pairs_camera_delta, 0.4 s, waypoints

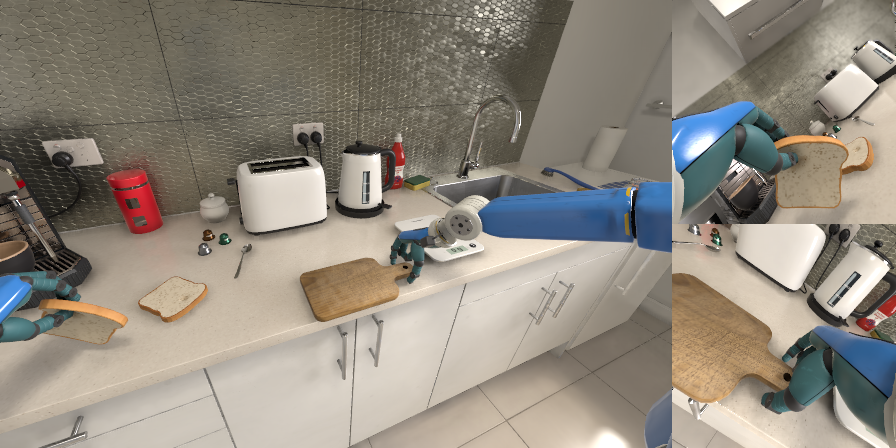R 165 113 685, -19 89 42, -38 -46 80, 38, tips 15 11 124, 15 85 126, 6 43 73. L -409 122 415, -3 26 97, 3 97 -26, 7, tips 15 -35 124, 21 -56 125, 4 -58 125. Base. Camera 514, 0 -87 -50

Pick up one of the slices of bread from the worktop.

R: position x=+0 y=+0 z=+0 grip=-6 thumb thumb_x=+0 thumb_y=+4 thumb_z=+0 index index_x=+0 index_y=-4 index_z=+0 middle middle_x=+0 middle_y=+0 middle_z=+1 | L: position x=+0 y=+0 z=+0 grip=-1 thumb thumb_x=+0 thumb_y=-1 thumb_z=+0 index index_x=+0 index_y=+0 index_z=+0 middle middle_x=+0 middle_y=+0 middle_z=+0 | base forward=+0 left=+0 turn_left=+0.0
